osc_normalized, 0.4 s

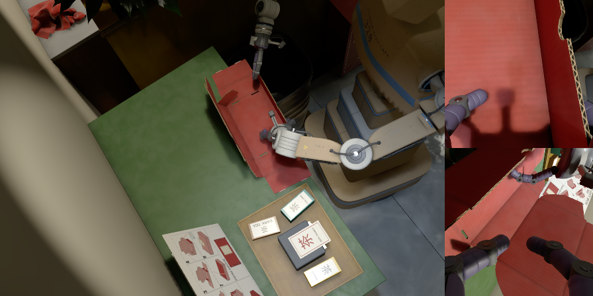R 460 -158 984, 52 76 -40, -2 48 88, 17, tips 0 -18 145, 0 16 146. L 455 12 882, -5 -57 -82, -99 -5 10, 70, tips 0 46 146, 0 -41 146. Base. Camera 640 658 2549, 1 -36 -93, -93 33 -14

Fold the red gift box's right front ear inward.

[-0.311, -0.388, -0.298, 0.019, 0.155, -0.195, 0.68, 0.000, 0.011, -0.002, 0.000, 0.000, 0.000, -0.002, -0.001, 0.001, 0.000, 0.000, 0.000, -0.39, 0.000, 0.000, 0.000, 0.000, -0.027, -0.003, 0.000, 0.000, 0.000]
